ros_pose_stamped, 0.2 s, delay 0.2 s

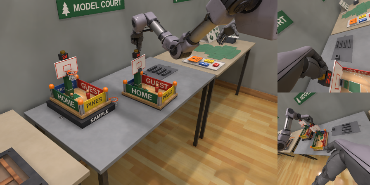R 349 -214 410, -57 67 -48, 82 38 -43, 96, tips 15 -12 123, 26 105 124, 5 106 125, -16 106 122, -40 102 103. L 658 242 320, 0 -1 -100, -90 43 -1, 0, tips 12 -48 122, 21 -50 124, 5 -59 125, -11 -40 65, -27 -38 59. Base. Camera -505 947 753, 75 -45 -49, -51 -86 1
right_pose: {position: {x: 0.3487, y: -0.2137, z: 0.4097}, orientation: {x: -0.548, y: -0.664, z: -0.090, w: 0.500}}
right_gripper: {position: 0.0960}
right_thumb: {thumb_x: 0.0151, thumb_y: -0.0121, thumb_z: 0.1230}
right_index: {index_x: 0.0259, index_y: 0.1055, index_z: 0.1244}
right_middle: {middle_x: 0.0050, middle_y: 0.1064, middle_z: 0.1253}
right_ring: {ring_x: -0.0161, ring_y: 0.1062, ring_z: 0.1217}
right_little: {little_x: -0.0397, little_y: 0.1020, little_z: 0.1032}
left_pose: {position: {x: 0.6580, y: 0.2419, z: 0.3195}, orientation: {x: 0.535, y: -0.845, z: 0.005, w: 0.002}}
left_gripper: {position: 0.0000}
left_thumb: {thumb_x: 0.0120, thumb_y: -0.0482, thumb_z: 0.1217}
left_index: {index_x: 0.0206, index_y: -0.0497, index_z: 0.1244}
left_middle: {middle_x: 0.0050, middle_y: -0.0588, middle_z: 0.1254}
left_ring: {ring_x: -0.0113, ring_y: -0.0401, ring_z: 0.0651}
left_little: {little_x: -0.0271, little_y: -0.0379, little_z: 0.0590}
base: {forward: 0.0000, left: 0.0000, turn_left: 0.000}

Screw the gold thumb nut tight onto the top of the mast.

right_pose: {position: {x: 0.3489, y: -0.2125, z: 0.4096}, orientation: {x: -0.548, y: -0.664, z: -0.091, w: 0.500}}
right_thumb: {thumb_x: 0.0150, thumb_y: -0.0120, thumb_z: 0.1231}
right_index: {index_x: 0.0259, index_y: 0.1054, index_z: 0.1244}
right_ring: {ring_x: -0.0161, ring_y: 0.1062, ring_z: 0.1218}
left_pose: {position: {x: 0.6591, y: 0.2469, z: 0.3397}, orientation: {x: 0.537, y: -0.843, z: 0.003, w: 0.001}}
left_gripper: {position: 0.0003}
left_thumb: {thumb_x: 0.0155, thumb_y: -0.0434, thumb_z: 0.1221}
left_index: {index_x: 0.0211, index_y: -0.0550, index_z: 0.1245}
left_middle: {middle_x: 0.0050, middle_y: -0.0581, middle_z: 0.1238}
left_ring: {ring_x: -0.0113, ring_y: -0.0402, ring_z: 0.0655}
left_little: {little_x: -0.0271, little_y: -0.0379, little_z: 0.0582}
base: {forward: 0.0000, left: 0.0002, turn_left: 0.001}
